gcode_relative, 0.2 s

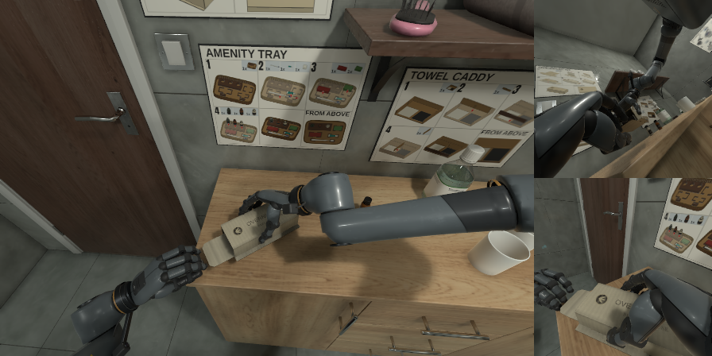R 452 70 895, -31 42 -85, 79 61 1, 70, tips 17 8 123, 28 94 125, 6 95 124, -17 94 121. L 346 195 842, 49 -77 -41, -25 32 -91, 15, tips 17 -38 123, 26 -76 124, 6 -63 125, -15 -77 121. Base. Camera 131 8 1386, 70 7 -71, 10 -100 0

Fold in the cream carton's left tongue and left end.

T1 G91 G1 X0.0 Y0.0 Z0.0 A0.0 B0.0 C0.0 S55.4
T2 G91 G1 X6.1 Y-6.7 Z-0.2 A0.0 B0.0 C0.0 S14.6
